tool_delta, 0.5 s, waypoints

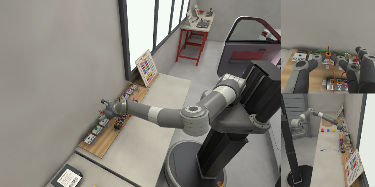R -276 763 674, -68 63 38, 40 -11 91, 13, tips 0 -20 176, 30 94 177, 0 16 178, -30 94 176. Base. Camera 951, 0 65 76, 100 1 0

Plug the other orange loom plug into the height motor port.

R563486419501500501488t500513495i500500500m500480492r500500500 B500500500
